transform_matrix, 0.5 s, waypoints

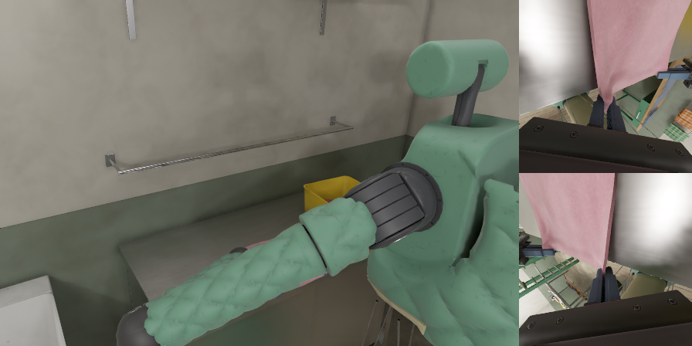R 483 -100 22, -13 65 -75, 2 -75 -66, 3. L 505 117 22, -29 -60 -75, -21 -72 66, 7. Base. Camera -270 881 948, 70 -59 -40, -64 -77 3
right matrix: 0.991 0.023 -0.131 0.483 0.103 -0.753 0.650 -0.100 -0.084 -0.658 -0.748 0.022; gripper: 0.003
left matrix: 0.935 -0.209 -0.288 0.505 -0.346 -0.721 -0.601 0.117 -0.083 0.661 -0.746 0.022; gripper: 0.007
base: 0.000 0.000 0.000

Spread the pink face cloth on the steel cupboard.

right matrix: 0.991 0.022 -0.132 0.483 0.104 -0.752 0.651 -0.102 -0.085 -0.659 -0.748 0.025; gripper: 0.020
left matrix: 0.935 -0.209 -0.288 0.505 -0.346 -0.721 -0.600 0.119 -0.082 0.661 -0.746 0.026; gripper: 0.020
